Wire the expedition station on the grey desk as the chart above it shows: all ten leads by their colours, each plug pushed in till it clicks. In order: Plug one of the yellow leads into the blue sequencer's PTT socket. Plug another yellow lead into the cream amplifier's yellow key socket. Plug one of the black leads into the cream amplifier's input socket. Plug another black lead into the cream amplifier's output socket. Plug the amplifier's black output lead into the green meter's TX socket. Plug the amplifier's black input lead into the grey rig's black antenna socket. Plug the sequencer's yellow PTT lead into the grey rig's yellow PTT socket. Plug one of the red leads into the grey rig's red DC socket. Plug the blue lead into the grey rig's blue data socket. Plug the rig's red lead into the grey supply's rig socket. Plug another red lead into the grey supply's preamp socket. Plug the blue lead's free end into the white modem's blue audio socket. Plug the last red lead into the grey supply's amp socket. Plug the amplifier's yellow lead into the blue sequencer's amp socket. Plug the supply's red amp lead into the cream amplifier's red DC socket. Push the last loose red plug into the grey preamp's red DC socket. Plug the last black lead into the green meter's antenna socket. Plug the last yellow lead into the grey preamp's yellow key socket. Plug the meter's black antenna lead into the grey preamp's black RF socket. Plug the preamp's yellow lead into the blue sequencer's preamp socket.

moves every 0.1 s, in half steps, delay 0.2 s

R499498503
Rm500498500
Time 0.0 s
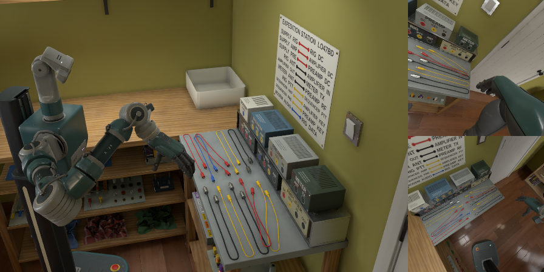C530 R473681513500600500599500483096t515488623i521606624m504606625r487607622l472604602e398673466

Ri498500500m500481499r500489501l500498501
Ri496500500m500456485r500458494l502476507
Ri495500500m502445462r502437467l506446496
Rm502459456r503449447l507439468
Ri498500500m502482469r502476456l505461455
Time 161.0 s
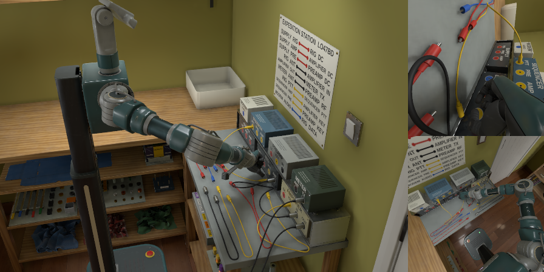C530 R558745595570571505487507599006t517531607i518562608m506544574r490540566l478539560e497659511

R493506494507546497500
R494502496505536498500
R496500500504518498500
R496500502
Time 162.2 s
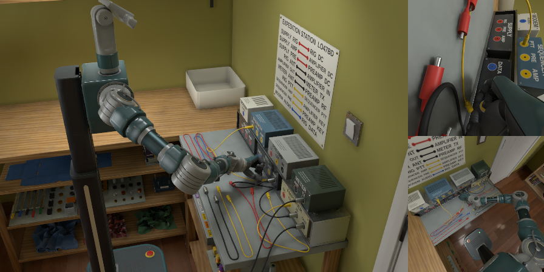C530 R559749592577563488516500599010t517529606i518564608m506544574r490540566l478539560e487681508

R504504500
hold
hold
hold
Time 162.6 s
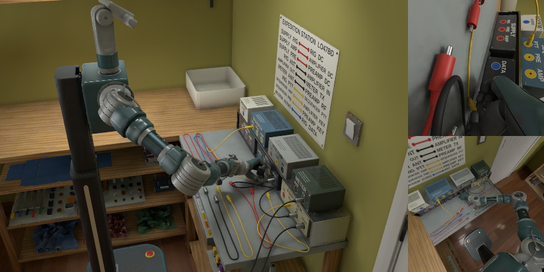C530 R561751592578562488515500599010t517529606i518564608m506544574r490540566l478539560e487683509

R498500501
R498504501
R498506501
R496508502
R498508501
R498508501
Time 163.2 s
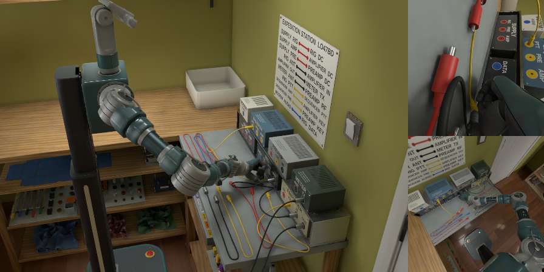C530 R561752592578562488515500599010t517529606i518564608m506544574r490540566l478539560e487684509

R498508501
R498508501
R498498501
hold
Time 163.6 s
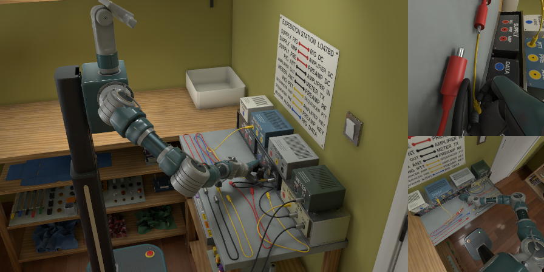C530 R561754592578562488515500599010t517529606i518564608m506544574r490540566l478539560e486685510

Rt502500500
hold
hold
Rt501500501
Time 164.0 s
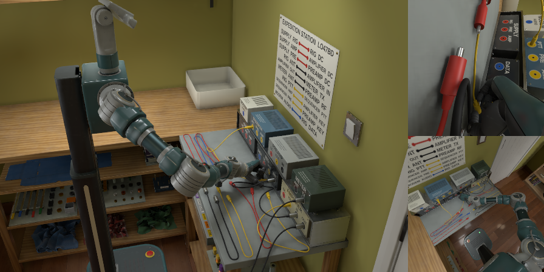C530 R561754592578562488515500599010t517529606i518565608m506544574r490540566l478539560e486685510

hold
R498502501
Rt501502500i500498500
Rt501505500i501495500
R499502503
Rt501504500i501495500
Ri501495500
Ri500495500
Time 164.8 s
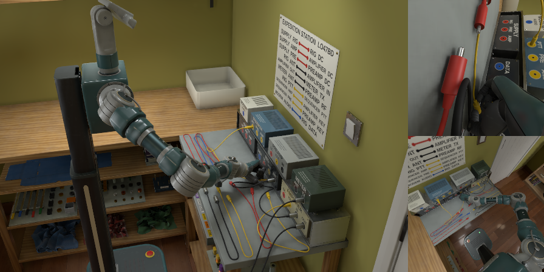C530 R561754592578562488515500599006t517532607i518561608m506544574r490540566l478539560e486685510

Rt501499500i500499500
Rt501507496i501492496m500500499r500500499l501501499
Rt502516491i503485491m500500497r500500497l501501497
Rt504523486i505479486
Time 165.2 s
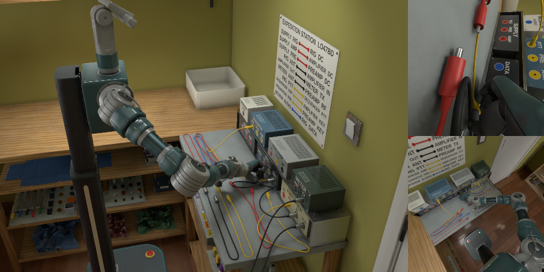C530 R561754592578562488515500599003t517533607i518558608m506544574r490540566l478539560e486685510

Rm500500497r500500497l501500497
R492500501i505479485m500500497r500500497l500500498
R486494502t504523485i505479485m500500497r500500497l500500498
R479484503m500500497r500500497l500500498
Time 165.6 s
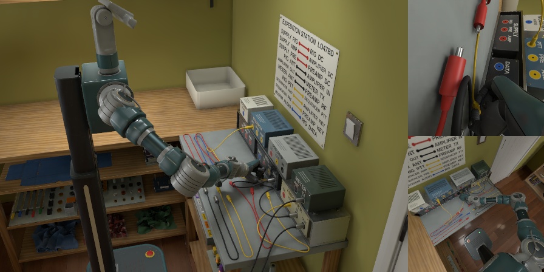C530 R561754592578562488515500599002t517534607i518557608m506544571r490540563l479540557e486685510

R479474503t503520487i504481487m500500497r500500497l500501498
R479470503t502516491i503485491m500500497l500501498
R482474504t501512494i502489494m500500497r500501497l500501498
R488484503m500500497l500501498
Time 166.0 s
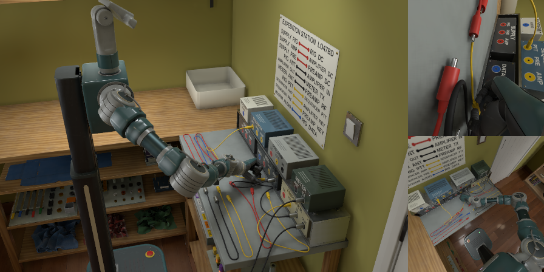C530 R558751592578562488515500599002t518534607i519557608m506544567r491540559l479540554e486683508

Rt501512493m500501498
R498498501m500501498r499501499l500501499
hold
hold
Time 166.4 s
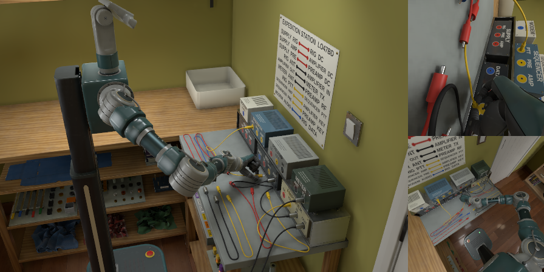C530 R555747593578562488515500599002t517534607i518557608m507544563r491541557l478541551e485682506

Rr500502500
R494498501500496500500
R485494500502490504500
R472486497502482510500
R462474493502472519500
